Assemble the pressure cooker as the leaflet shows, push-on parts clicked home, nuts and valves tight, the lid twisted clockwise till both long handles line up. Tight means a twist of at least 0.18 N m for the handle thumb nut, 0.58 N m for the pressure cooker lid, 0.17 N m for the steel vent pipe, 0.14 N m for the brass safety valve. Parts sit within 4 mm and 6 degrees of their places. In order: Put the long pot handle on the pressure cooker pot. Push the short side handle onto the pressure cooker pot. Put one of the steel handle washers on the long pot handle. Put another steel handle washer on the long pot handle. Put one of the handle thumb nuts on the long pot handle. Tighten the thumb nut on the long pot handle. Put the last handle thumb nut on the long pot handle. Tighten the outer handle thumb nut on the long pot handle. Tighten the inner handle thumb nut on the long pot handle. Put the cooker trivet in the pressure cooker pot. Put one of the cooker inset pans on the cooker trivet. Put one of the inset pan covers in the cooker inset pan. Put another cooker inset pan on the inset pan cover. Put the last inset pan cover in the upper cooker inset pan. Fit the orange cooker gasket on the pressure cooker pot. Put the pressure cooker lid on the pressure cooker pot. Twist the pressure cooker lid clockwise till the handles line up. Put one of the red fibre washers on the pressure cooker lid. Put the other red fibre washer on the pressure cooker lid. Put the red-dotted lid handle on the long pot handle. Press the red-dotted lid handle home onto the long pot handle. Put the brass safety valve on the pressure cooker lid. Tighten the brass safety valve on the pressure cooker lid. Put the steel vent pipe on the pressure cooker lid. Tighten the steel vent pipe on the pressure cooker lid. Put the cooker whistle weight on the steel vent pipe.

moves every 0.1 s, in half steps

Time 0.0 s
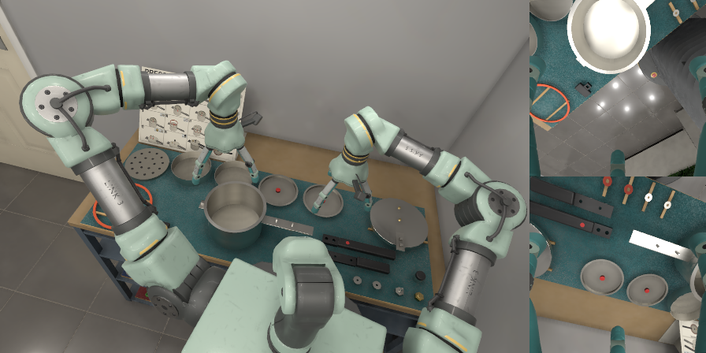C550 R565672378500600500410500544142t500418647i571541647m429541647e618621333 L489653385500600500590500457142t500582647i571459647m429459647e427587352

R502498497 L501498496
L499496497
L497496498
L493494500501498498500
L487492501502496497500
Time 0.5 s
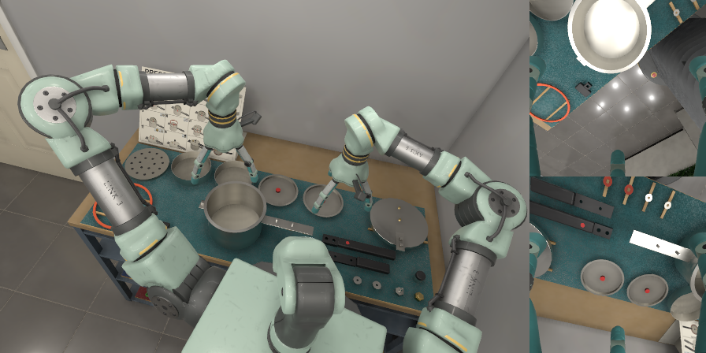C550 R565672378500600500410500544142t500418647i571541647m429541647e618621333 L488653385501600500590499457142t500582647i571459647m429459647e426587352

L480490501502494497500
L474488502503492495500
L469488503503492495500e475508480
R499498497 L463486504505490493500e469510474
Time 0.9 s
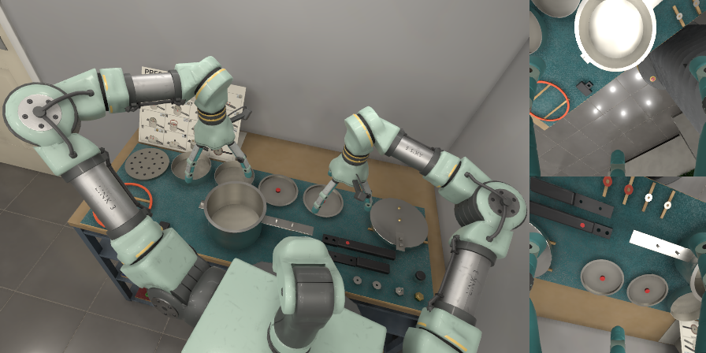C550 R565672378500600500410500544142t500418647i571541647m429541647e618621333 L483652386504600502592497461142t500582647i571459647m429459647e421589349

L456486504505490493500e463514472
L452488503506488492500e456522472
L447490503505488489500e453528470
L446492502503488488500e451532469
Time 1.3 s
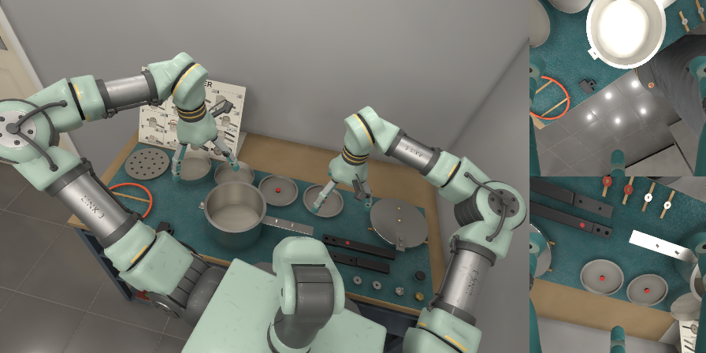C550 R565672378500600500410500544142t500418647i571541647m429541647e618621333 L475650388510599505594492468142t500582647i571459647m429459647e413593343

L444494500503488485500e448538469
L444498500503488485500e447546471
L445504499501488484500e448552474
L449510497501490484500e450560478
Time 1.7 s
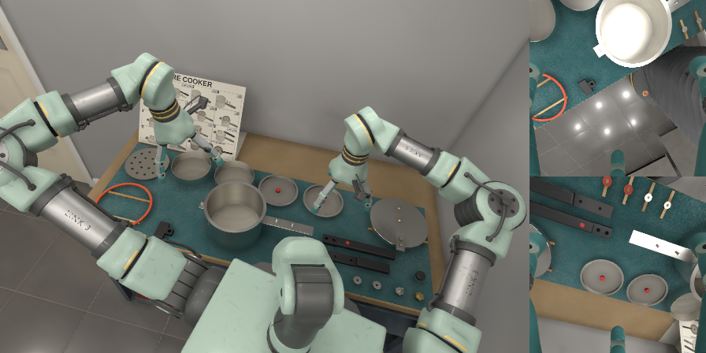C550 R565672378500600500410500544142t500418647i571541647m429541647e618621333 L465650388520598507595483475142t500582647i571459647m429459647e403601337

L453514497501492481500e451564479
L460518499501494481500e454570486
L467522499499496480500e458576493
L474526499499500480500e464580502
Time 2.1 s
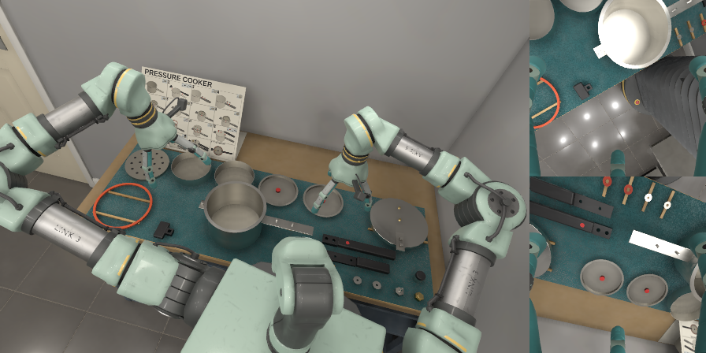C550 R565672378500600500410500544142t500418647i571541647m429541647e618621333 L458654389532594508593470478142t500582647i571459647m429459647e394614334

L483530500499504480500e468584507
L493532503498506482500e476584517
L504532505498508482500e484584528
L514532507498512482500e491582535
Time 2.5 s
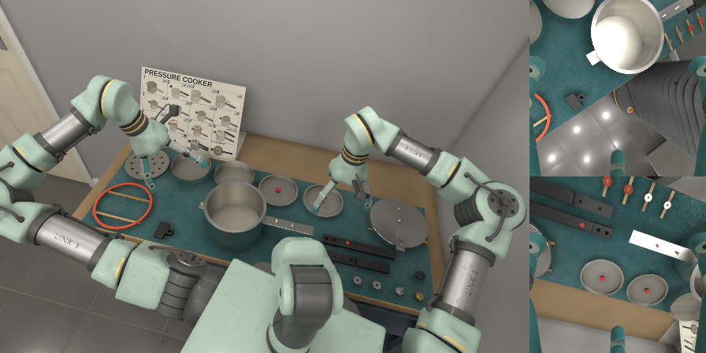C550 R565672378500600500410500544142t500418647i571541647m429541647e618621333 L457660390544590506588459475142t500582647i571459647m429459647e389629336

L526530508500514483500e498578542
L535528509500518486500e507574553
L545522509501520488500e514566561
L551516511501524491500e521556565
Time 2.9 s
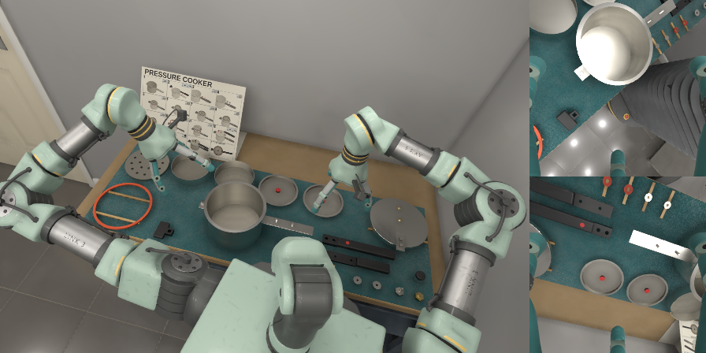C550 R565672378500600500410500544142t500418647i571541647m429541647e618621333 L463665392552585500580451466142t500582647i571459647m429459647e389642343

L558510511505524493500e529546571
L561506510505526496500e535540573
Re496500502 L565500508508526498500e540526573
L563494507509526501500e545514569
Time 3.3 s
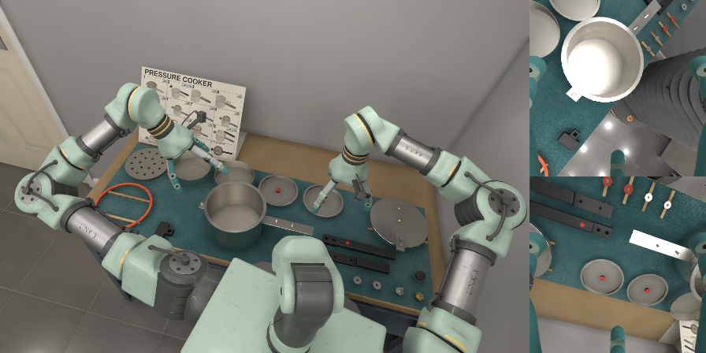C550 R565672378500600500410500544142t500418647i571541647m429541647e618621333 L474667394554584494573450453142t500582647i571459647m429459647e395649355

Re496502502 L566486506511526505500e547498569
R501496496 L568482503510526507500e552486569
L560482500509522511500e552476562
L553482497507518515500e553470558
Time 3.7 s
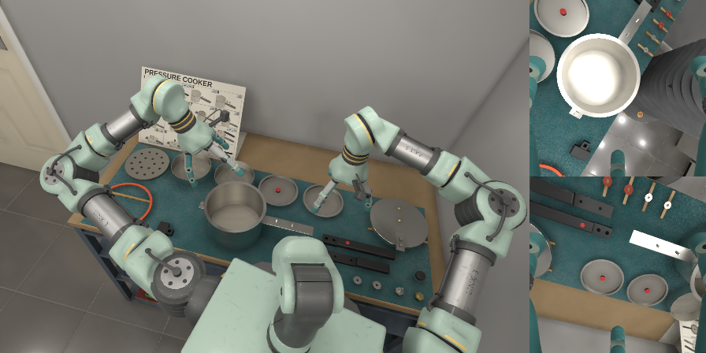C550 R565672378500600500410500544142t500418647i571541647m429541647e618621333 L485664395548587491567457439142t500582647i571459647m429459647e403648367

L546480497505512518500e553462553
L539480495503506521500e550452544
L532482495501500523500e547450537
L526482494502496526500e545448530
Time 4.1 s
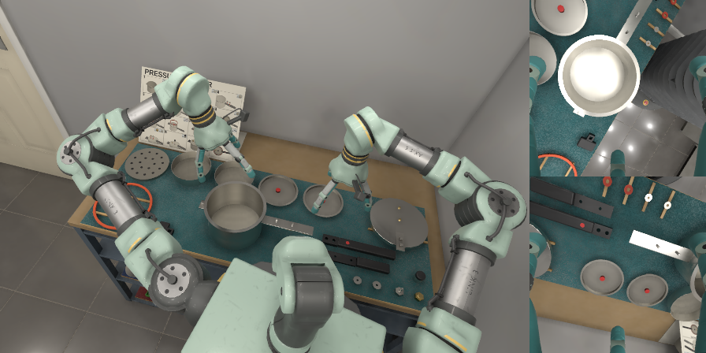C550 R565672378500600499410500544142t500418647i571541647m429541647e618621333 L491662394536593491569467436142t500582647i571459647m429459647e412640375

L521480495501490527500e545444526
L515480493501488527500e542442519
L509480494501484527500e539444514
L505480493502484526500e535448509
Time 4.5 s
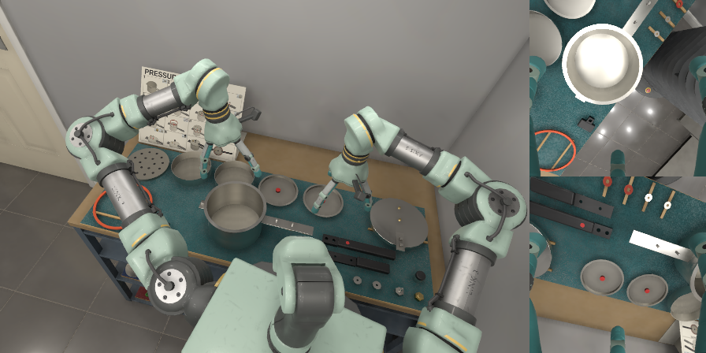C550 R565672378500600499410500544142t500418647i571541647m429541647e618621333 L493659394520598494579480442142t500582647i571459647m429459647e419630378

L502480494505482525500e533448505
L499480494504482522500e529454503
L498480496504482519500e526458501
L496482495503484517500e522466500
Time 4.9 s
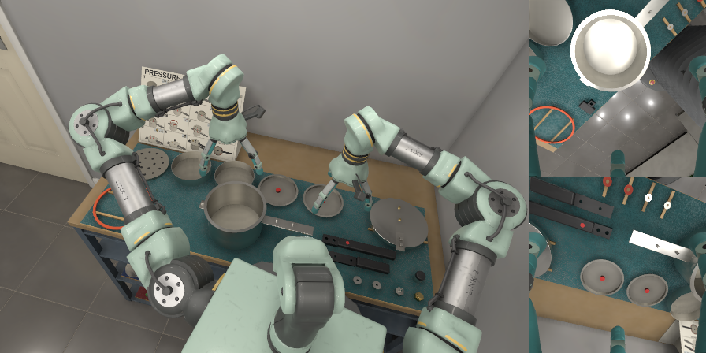C550 R565672378500600500410500544142t500418647i571541647m429541647e618621333 L493656394508600497587492451142t500582647i571459647m429459647e424622379

L496486495504488515500e520470499
L498486496504490512500e516474499
L498490496503492509500
hold
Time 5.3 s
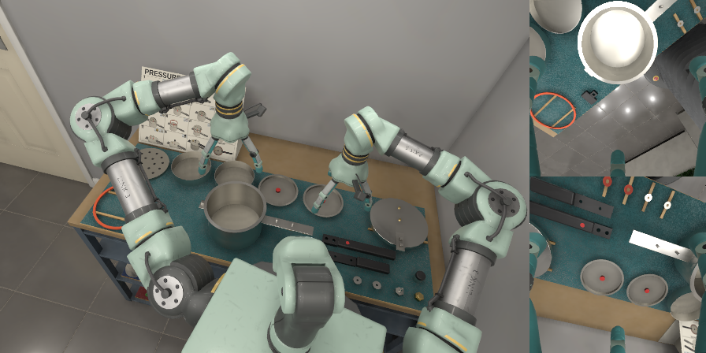C550 R565672378500600500410500544142t500418647i571541647m429541647e618621333 L492654394501600500590499456142t500582647i571459647m429459647e426617378

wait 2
L502496497
hold
L502496497 B500504501
B499512504
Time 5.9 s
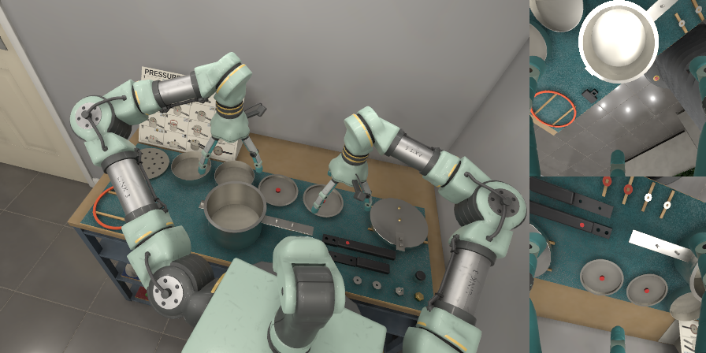C550 R564672378500600500410500543142t500418647i571541647m429541647e617621333 L491654394500600500590500457142t500582647i571459647m429459647e426616378

B497523509
B496534513
B495544517
B494552520
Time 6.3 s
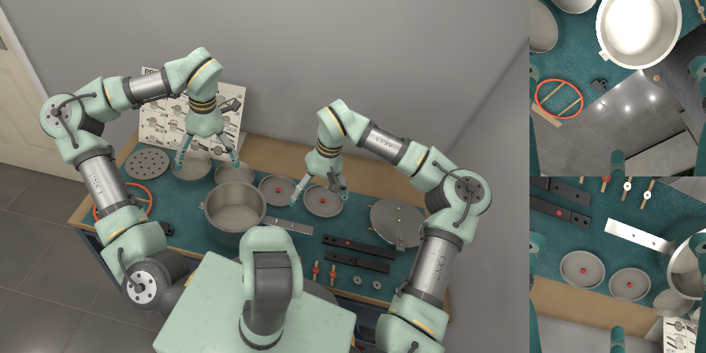C550 R546672385500600500408500540142t500418647i571541647m429541647e604621341 L473654397500600500592500460142t500582647i571459647m429459647e411616379

B493559523
B493563524
B493565524
B492564525
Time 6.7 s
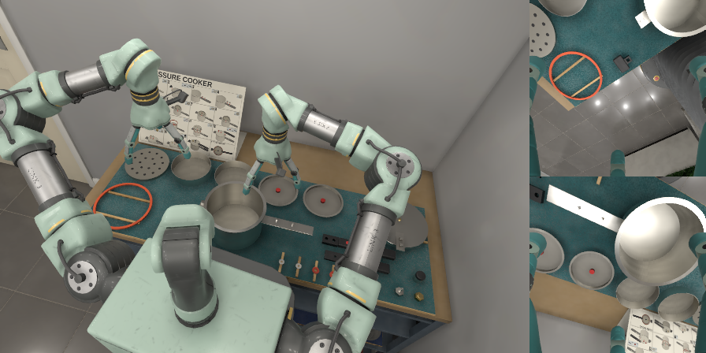C550 R514672395500600499406500534142t500418647i571541647m429541647e576621354 L440654402500600500594500466142t500582647i571459647m429459647e381616380

B492562524
B493558522
B494552519
B495543517
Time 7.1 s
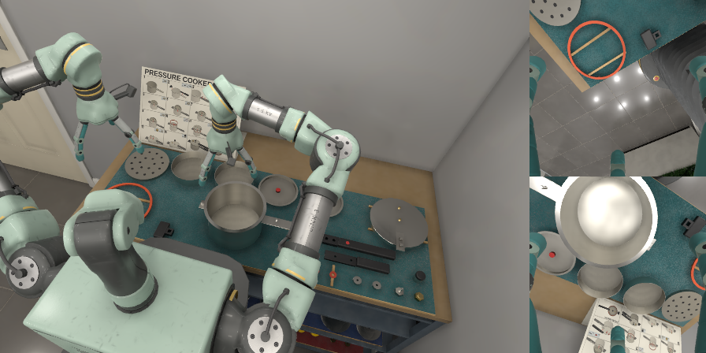C550 R485672401500600500404500528142t500418647i571541647m429541647e549621364 L411654404501600500596499472142t500582647i571459647m429459647e353616378

L507496497 B497533513
B498523509
hold
hold
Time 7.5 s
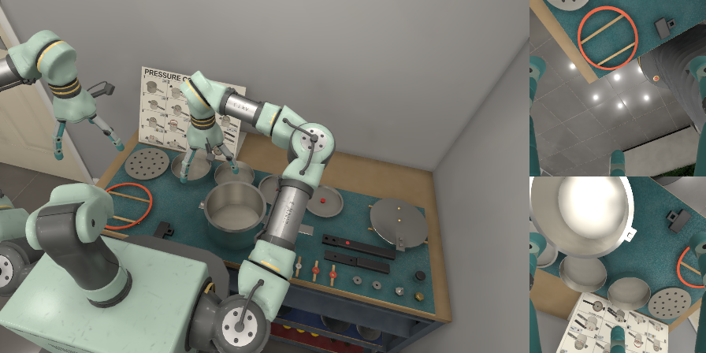C550 R475672403500600499403501526142t500418647i571541647m429541647e537621368 L400654405501600500597499474142t500582647i571459647m429459647e341616377

hold
hold
hold
hold
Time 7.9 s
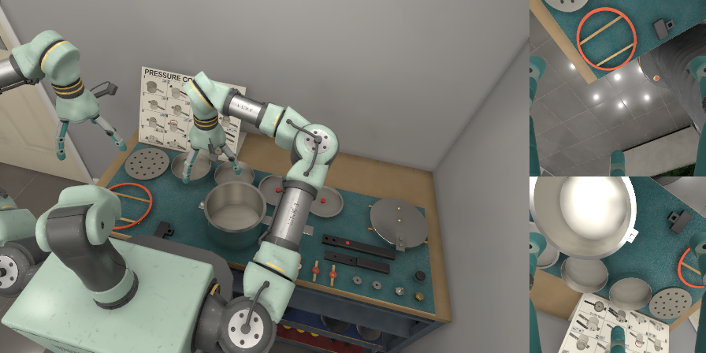C550 R476672403500600500403500526142t500418647i571541647m429541647e537621369 L402654405500600500597500474142t500582647i571459647m429459647e340616377

hold
hold
hold
R517504492500498500500t500502500i498499500m502499500 L512510493500494500500t500497500i498501500m502501500
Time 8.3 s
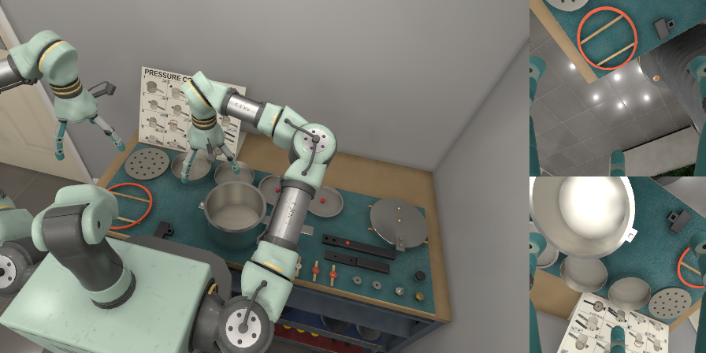C550 R476672403500600500403500526142t500418647i571541647m429541647e537621369 L401654405500600500597500474142t500582647i571459647m429459647e340616377

R532510488500496500500t500511500i491495500m509495500 L517530490500486500500t500489500i490506500m510506500
R558520479500492500500t500512500i490494500m510494500 L530560484500474500500t500488500i490506500m510506500
R581528473500490500500t500510500i491495500m509495500 L544582479500464500500t500490500i490506500m510506500
R604536465500488500500t500507499i491495499m509495499 L557602473500454500500t500493500i491505500m509505500
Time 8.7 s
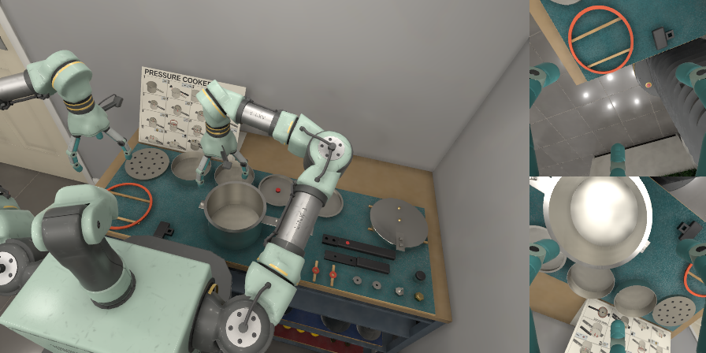C550 R486676400500600500402500521122t500431647i560534647m440534647e545623365 L407665402500600500600500491121t500569647i559466647m441466647e341621381

R619542460500486500500t500506500i491495500m509495500 L565614469500450500500t500494500i490506500m510505500
R626546458500484500500t500505500i491494500m509495500 L566622467500446500500t500495500i490505500m510505500
R628546459500484500500t500506500i490494500m510494500 L566624467500444500500t500494500i490505500m509506500
R626546460500484500500t500507500i490494500m510494500 L566624467500444500500t500493500i490506500m509506500
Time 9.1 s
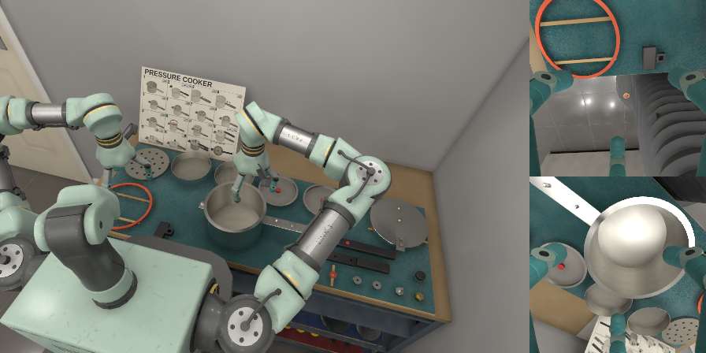C550 R509684393500600500401500512099t500439647i548527647m452528647e564629354 L418688397499600500597501524098t500561647i547472647m452472647e348633390

R625546459500486500500t500508500i490494500m510494500 L566624467501444498500t500492500i496502500m504502500
R625546459500484500500t500508500i490494500m510494500 L566624467501444498500t500492500i496503500m504502500
R626546458500484500500t500508500i490494500m510494500 L563622468501444498500t500492500m503502500
R626544458498484499500t500508500i495497500m505497500 L559614470500450500500t500499500i494504499m506504499
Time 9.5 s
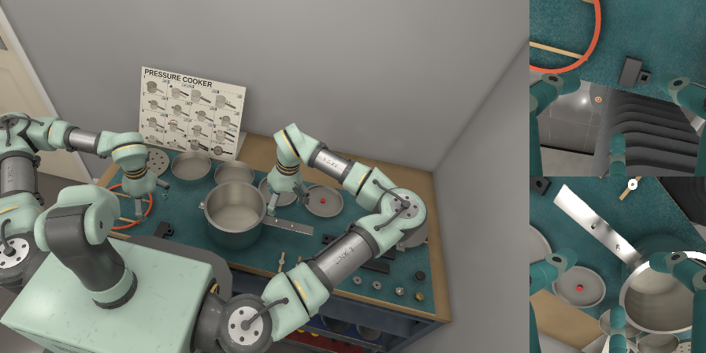C550 R531693385499600500400499502074t500449647i536521647m464521647e579635338 L430710392499600500584501555084t500551647i542476647m457475647e359648399

R625546459501486498500t500509500i495498500m505497500 L551600475500456500500t500485498i476514494m524514494
R625546459501486498500t500512500i496498500m504498500 L540574481501466498500t500497500i500499500m500499500
R625546459501484498500t500503500i494497499m506497499 L523548487501476498500i506496501m494497501
R625544459498484499500t500516496i477487492m523487492 L512524493m488493502
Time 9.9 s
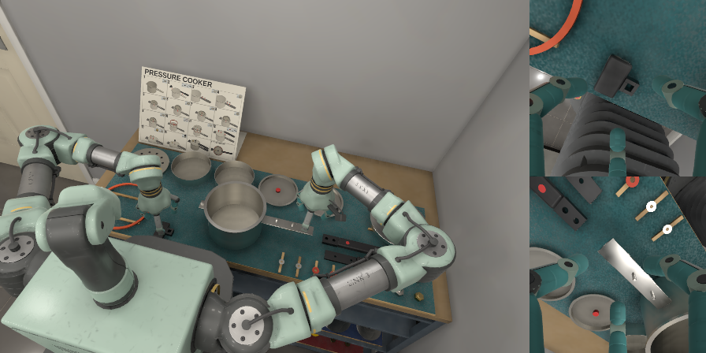C550 R554702378499600500400499492059t500458647i531518646m469518646e589641320 L437723388500600500571500570075t500547647i538478647m461478647e368660403

R622544460498484499500t500502500i498499500m502499500
R622546460501486498500t500515496i487493495m513493495 Li502499500
R622548463501486498500t500497501i511506503m489506503
R621552461501486498500t500497501i509505502m491505502
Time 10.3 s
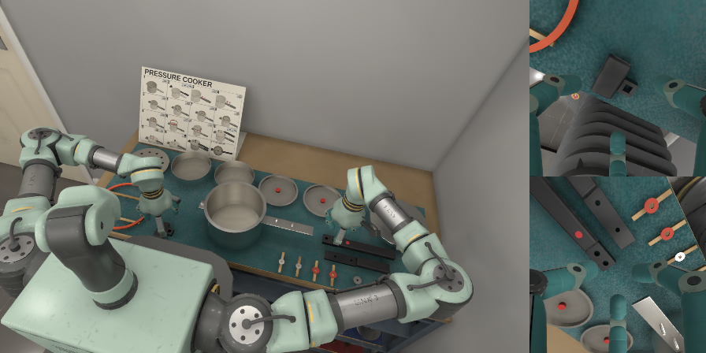C550 R576711371499600500401499484043t500468645i524514645m476514645e594646304 L437724388500600500571500571080t500548647i541476647m459476646e369662403

R618554462499484497500
R604554465501486498500
R589548469501488498500e503512475
R563536478501492498500
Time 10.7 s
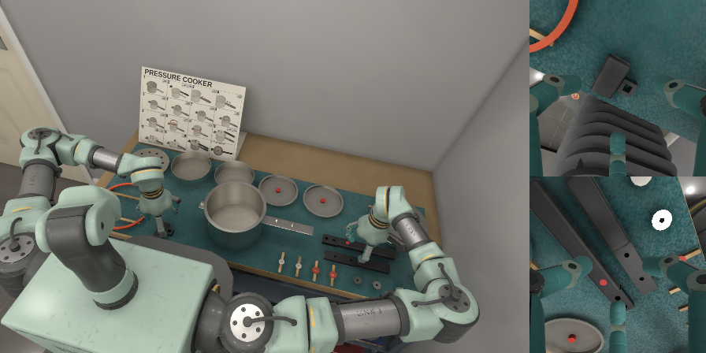C550 R595721365499600500403499475057t500463646i531518646m469518646e595650296 L437724388500600500571500571080t500548647i541476647m459476646e369661403

R543522486
R522510493
R508502496500498500500
hold
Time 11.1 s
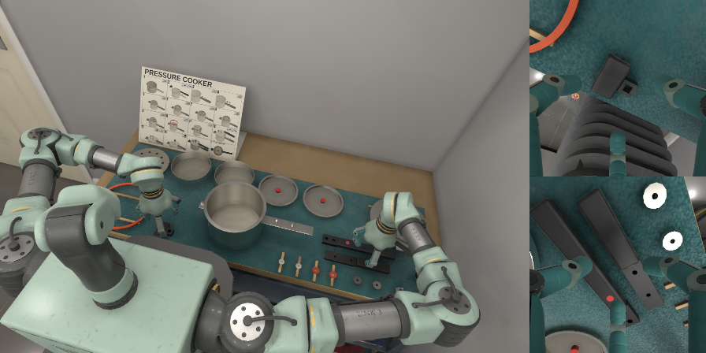C550 R599723364499600500404499473057t500463646i531518646m469518646e595650294 L437724388500600500571500571080t500548647i541476647m459476646e369661403

hold
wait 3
R494494498 L497496498
L495496497
hold
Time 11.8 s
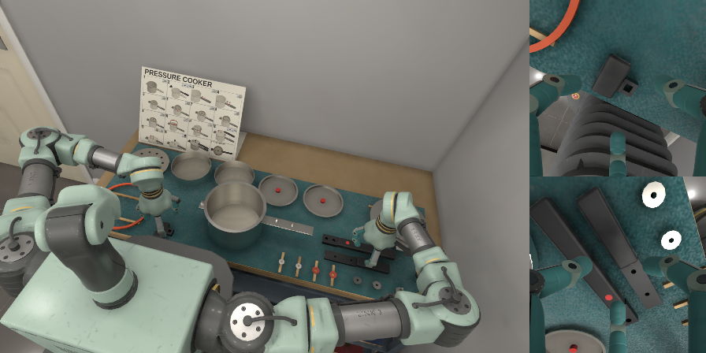C550 R599723364499600500404499473057t500463646i531518646m469518646e595650294 L437724388500600500571500571080t500548647i541476647m459476646e368661403

hold
hold
R498512499
R498530499
R497556498
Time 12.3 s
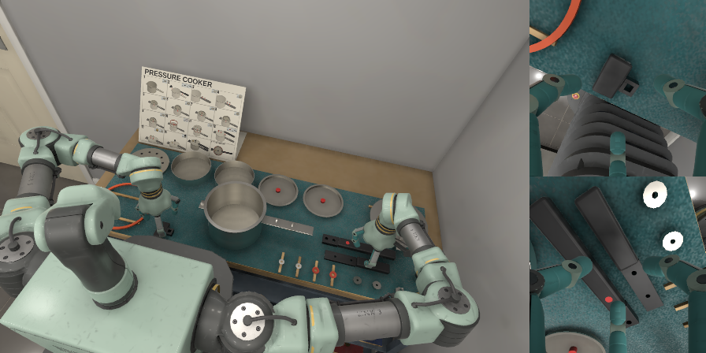C550 R599725364499600500404499473057t500463646i531518646m469518646e595651295 L437724388500600500571500571080t500548647i541476647m459476646e368661402

R497568498501502498500
R497564498
R497546498
R497522498
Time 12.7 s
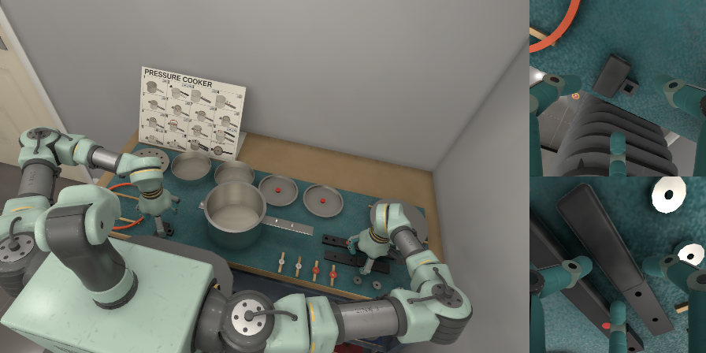C550 R598737364500600500403500474057t500463646i531518646m469518646e595654297 L437724388500600500571500571080t500548647i541476647m459476646e368661402

hold
hold
hold
Rt500504500i496498500m504498500
hold
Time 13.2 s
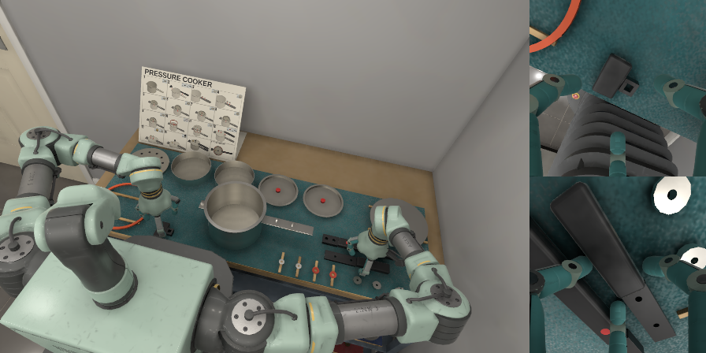C550 R598738363500600500403500474056t500464646i531518646m469518646e595655297 L437724388500600500571500571080t500548647i541476647m459476646e368661402

Rt500504500i496498500m504498500
Rt500504500i496498500m504498500
Rt500504500i496498500m504498500
Rt500504500i496498500m504498500
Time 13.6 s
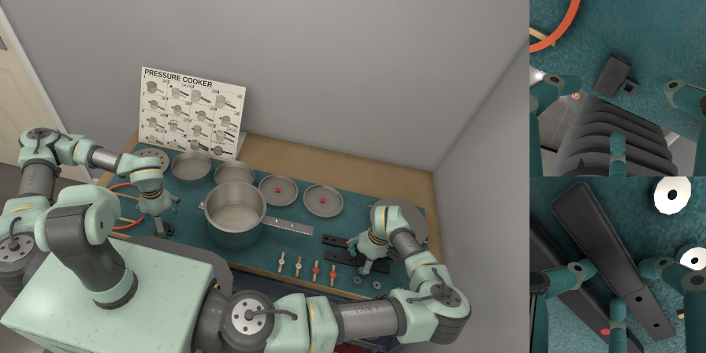C550 R598738363500600500403500474045t500469646i526516647m474515647e595655297 L437724388500600500571500571080t500548647i541476647m459476646e368661402

Rt500505500i501500500m504497500
Rt500505500i501500500m504497500
Rt500505500m505498500
Rt500499500m505498500
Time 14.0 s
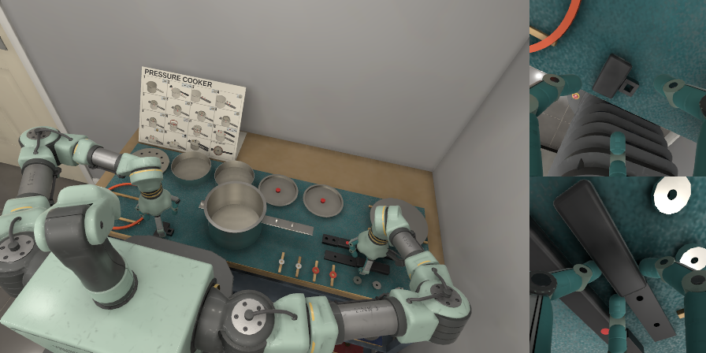C550 R598738363500600500403500474041t500474647i528516647m477512647e595655297 L437724388500600500571500571080t500548647i541476647m459476646e368661402

Rm505498500
Rm505497500
Rm506497500
Rm507497499
Rm505499499
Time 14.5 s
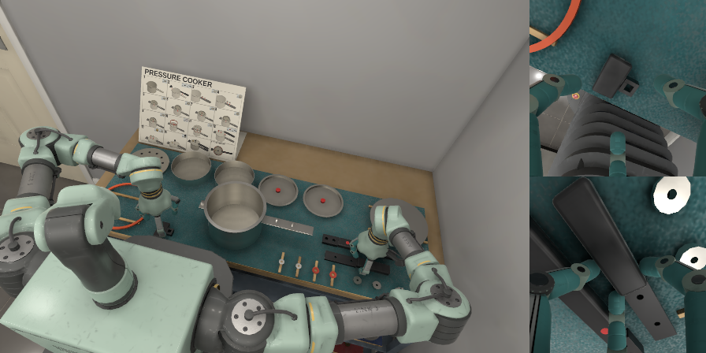C550 R598738364500600500403500474040t500471647i529516647m481509648e595655297 L437724388500600500571500571080t500548647i541476647m459476646e368661403

Rt500505499i493497498m508497497
Rt500509497i487494496m512495494
Rt500511496i483491494m516492492
hold
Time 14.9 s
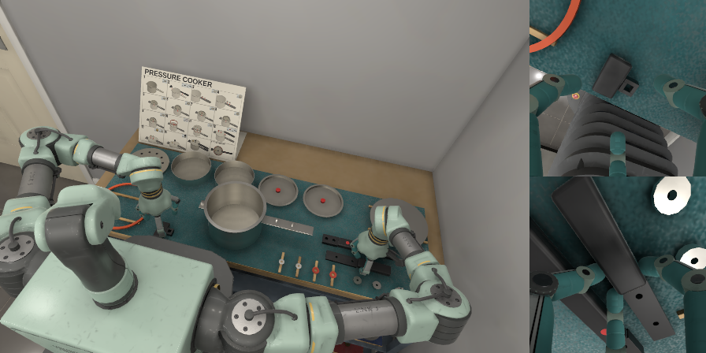C550 R598738363500600500403500474031t500478645i529515647m485504645e595655297 L437724388500600500571500571080t500548647i541476647m459476646e368661403

Ri483492494m514497494
Rm511501496
Ri484492494m511502496
Rm511503496
Rt500504499
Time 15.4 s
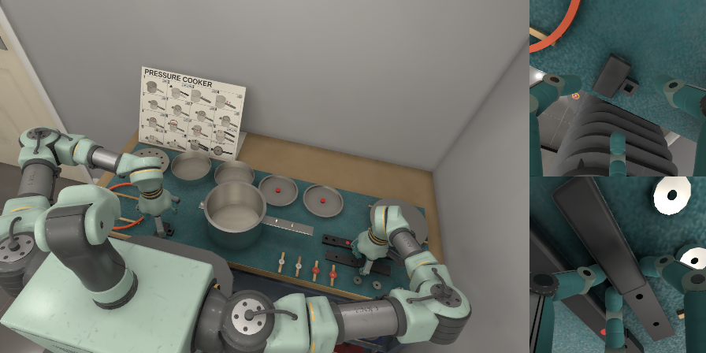C550 R598738363500600500403500474029t500479644i529515647m486503645e595655297 L437724388500600500571500571080t500548647i541476647m459476646e368661402

Rm511504496
Rm512504496
R498492499i484491494
R498482499
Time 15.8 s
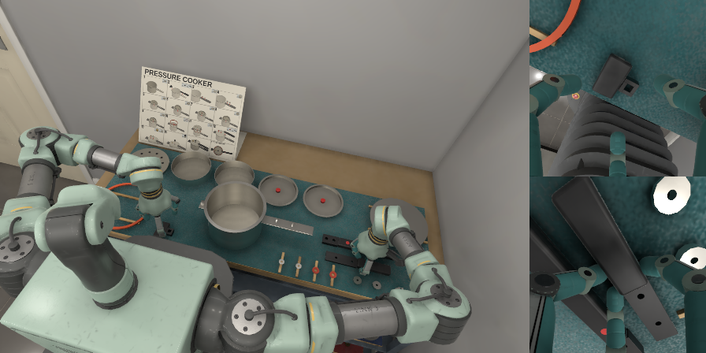C550 R598738363500600500403500474029t500480644i529515647m486505645e595655297 L437724388500600500571500571080t500548647i541476647m459476646e368661402

R498462499i483492494m511497494
R498438499t500504498
R493414500
R482396502m510500496
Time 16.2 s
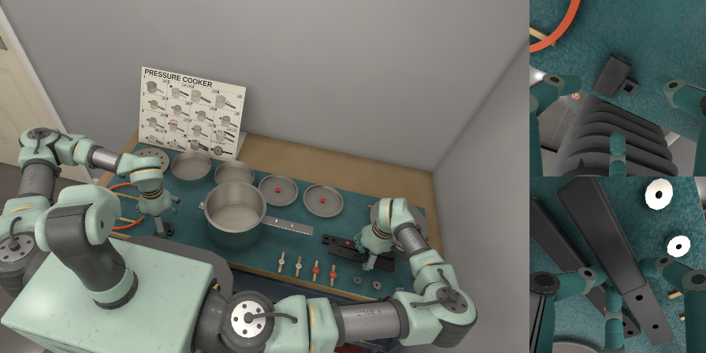C550 R598727364500600501403500474028t500480644i529515647m486502644e595652295 L437724388500600500571500571080t500548647i541476647m459476646e368661402

R458388508
R429390515t500503499i484491494e496464519
R399406523498498499500m511501496e495462535
R379430529
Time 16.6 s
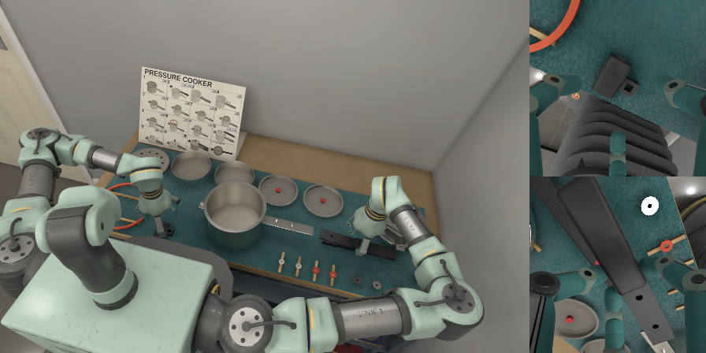C550 R585709367501600501404501473028t500480644i529515647m486502644e595647296 L437724388500600500571500571080t500548647i541476647m459476646e368661402

R365454531m511502496
R359472532499498502500
R363486530
R377496527
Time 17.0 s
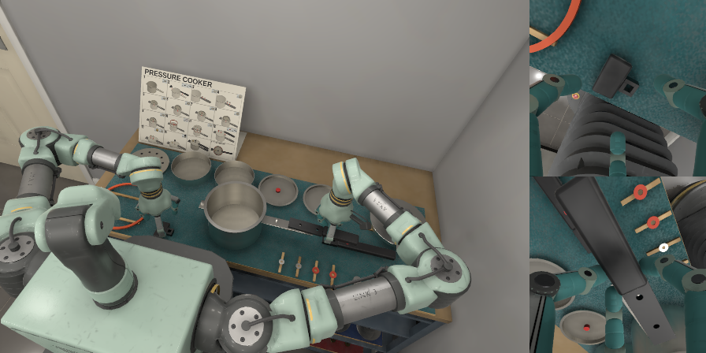C550 R561704373501600500404501473028t500480644i529515647m487503644e593643308 L437724388500600500571500571080t500548647i541476647m459476646e368661403

R409508520502498501500i484491494
R450522509m511502497
R483526500
hold
